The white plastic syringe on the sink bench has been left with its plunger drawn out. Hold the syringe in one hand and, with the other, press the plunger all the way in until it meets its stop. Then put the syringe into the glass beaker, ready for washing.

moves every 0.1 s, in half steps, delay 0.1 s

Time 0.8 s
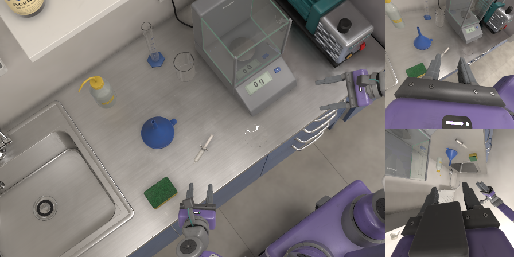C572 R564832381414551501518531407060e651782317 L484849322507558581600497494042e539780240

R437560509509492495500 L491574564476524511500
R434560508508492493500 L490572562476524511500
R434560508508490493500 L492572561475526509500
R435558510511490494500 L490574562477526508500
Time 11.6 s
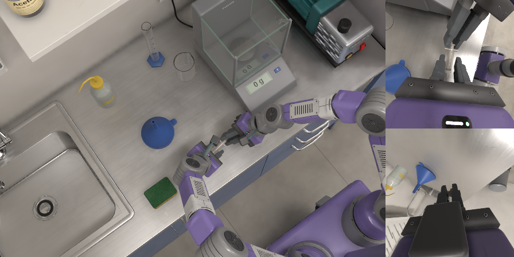C572 R501890366433574491564550442014e595797358 L494890358534580550569516429024e498799272

R502486504507498496500 L492490489500500500540
R505470504515494494500 L482478476500500500532
R508452507522492490500 L471466463
R508442514530492488500 L467458452
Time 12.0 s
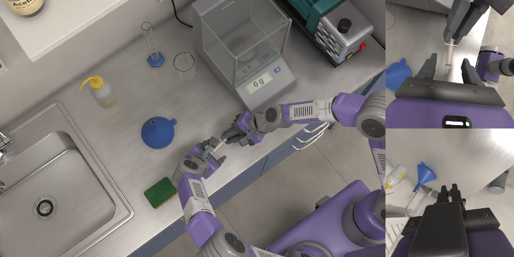C572 R501888367435576493565551444014e594794353 L493888356534580550569515429060e499798270

R503440519532492487500 L468454445
R498450526534492486500 L473454442
R491458534534490486500 L477454440
R484468543534490486500 L480456438
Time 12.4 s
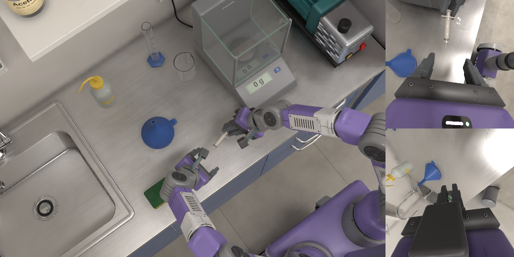C572 R502876370441581506573556460014e592787336 L487879346533580551569516429070e504793262

R480474547534490486500 L483456439
R475478550534490486500 L486460444
R473480551534490486500 L489466454
R470484555534492486500 L491476466
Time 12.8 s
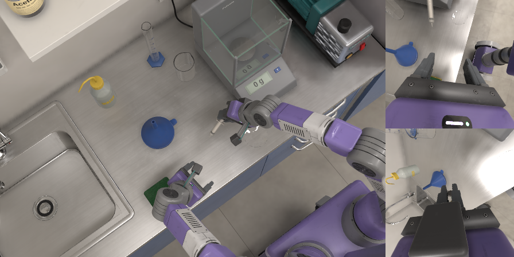C572 R498869380449583524582555483014e584788329 L482869331533580551569516430070e511789255

R470486557534492486500 L492486477
R468488558534490486500 L495492487
R468488558535490488500
R466488559535490488500
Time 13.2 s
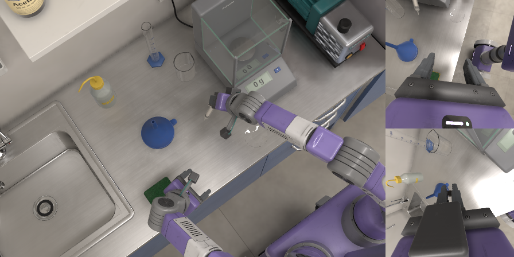C572 R492865392456580541588548501014e574794325 L481865326534579551569516429070e513787252

R466488559534490486500
R464490560534490486500
R464490560535490488500
R464488560535490488500
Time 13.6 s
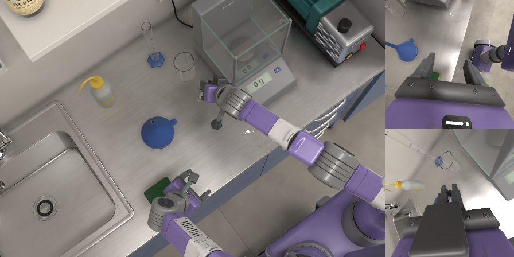C572 R484863405460572557591537519014e564803325 L481865326534580550569516429070e513787252

R465486557534490486500
R466488555532492487500
R469490548528492489500
R475492538523492492500
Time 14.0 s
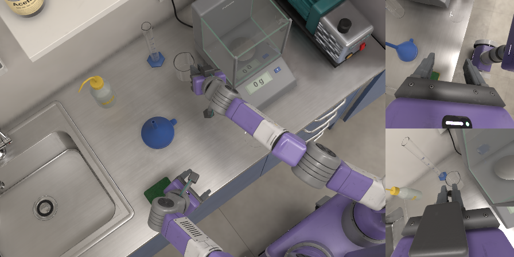C572 R477860417462560570592521532014e556814328 L481865326534580550569516429070e513787252

R485492526516496496500
R491496514508498498500
hold
hold
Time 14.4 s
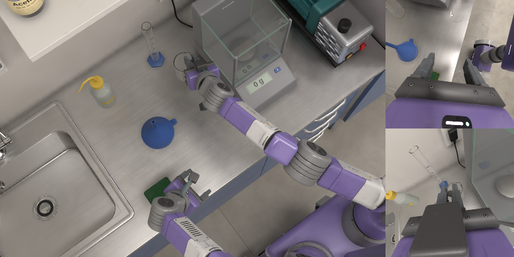C572 R473859423462553576592513538014e553820331 L481865326534580550569516429070e513787252

hold
hold
R495502507504498498500
R488506520508498498500
R480514538513496495500
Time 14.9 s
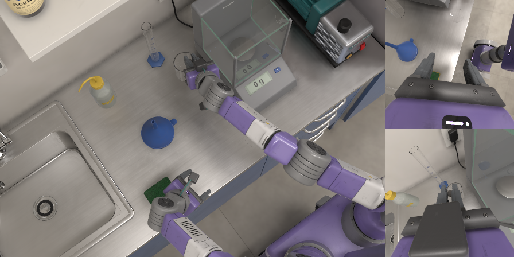C572 R473859424461553576592512538014e553821332 L481865326534580550569516429070e513787252

R472524549519494492500
R470536550519494492500
R474548544516494496500
R485560526511496499500
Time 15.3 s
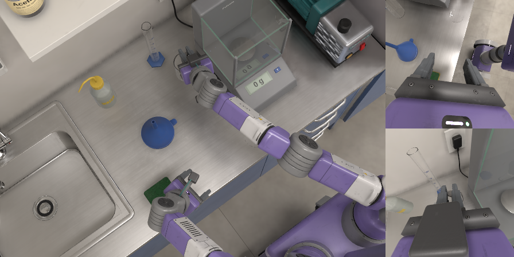C572 R468864433461546580591503542014e550835341 L481865326534580550569516429070e513787252

R492568511506498499500
R498568501
R500564500
R500552500
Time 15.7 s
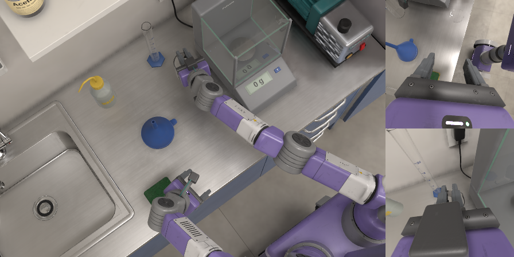C572 R465876437460542582590500544014e549847344 L481865326534580550569516429070e513787252

R500540500
R499528498
R499516498
R500508500
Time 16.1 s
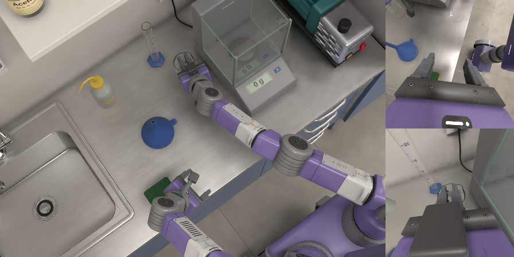C572 R465887436460542582590500544014e548852344 L481865326534580550569516429070e513787252

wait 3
R500500500500500500510
R500500500500500500507
hold
hold
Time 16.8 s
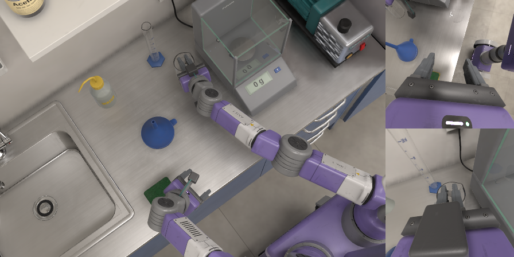C572 R465888436460542582590500544014e548852344 L481865326534580550569516429070e513787252

hold
hold
R500492500
R500480500
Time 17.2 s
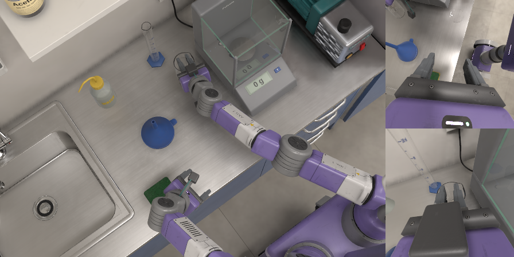C572 R465888436460542582590500544021e548852344 L481865326534580550569516429070e513787252

R503460494500500500540
R508440482500500500540
R515430465500500500540
R525438446500500500540
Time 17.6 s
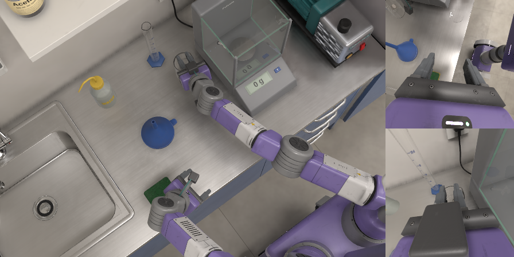C572 R466880435460542582590500544021e548845340 L481865326534580550569516429070e513787252

R534450432500500500540
R536456428500502500530
R535462434499502498500
R530470445
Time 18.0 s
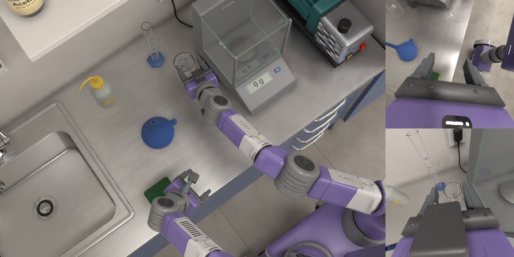C572 R472868422460541582590500544061e548828322 L481865326534580550569516429070e513787252

R522480461
R512486475
R507492487
hold
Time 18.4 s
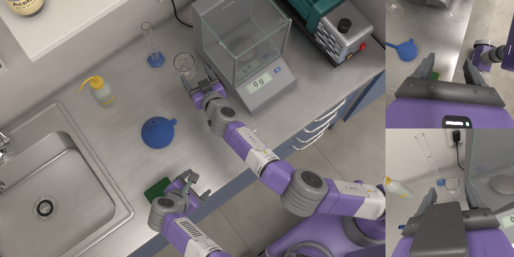C572 R477863412460542582590500544070e550820311 L481865326534580550569516429070e513787252

R500500500
hold
hold
hold
